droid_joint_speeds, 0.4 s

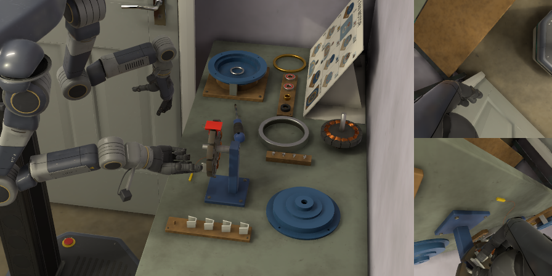R joints -17 -18 5 120 29 -43 -158, 457 -94 910, 100 7 0, -5 71 -70, 1, tips 14 34 125, 16 58 126, 6 43 75, -10 40 67, -22 39 60. L joints -42 -16 75 102 4 -101 -40, 188 423 743, -71 19 -68, -69 1 73, 96, tips 15 12 123, 21 -106 124, 4 -106 125, -12 -107 122, -28 -104 102. Torso joints 575. Base. Camera 718 -1451 2082, -14 78 -61, 99 17 0

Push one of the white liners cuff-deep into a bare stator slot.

[0.00, 0.01, -0.02, 0.02, -0.05, -0.02, 0.05, 1.00, 0.002, 0.003, -0.001, 0.000, 0.000, 0.000, 0.000, 0.000, 0.000, 0.000, 0.000, 0.000, 0.000, 0.000, 0.000, 0.00, 0.00, 0.00, 0.00, 0.00, 0.00, 0.00, 0.00, 0.000, 0.000, 0.000, 0.000, 0.000, 0.000, 0.000, 0.000, 0.000, 0.000, 0.000, 0.000, 0.000, 0.000, 0.000, 0.000, -0.001, 0.000, -0.001]
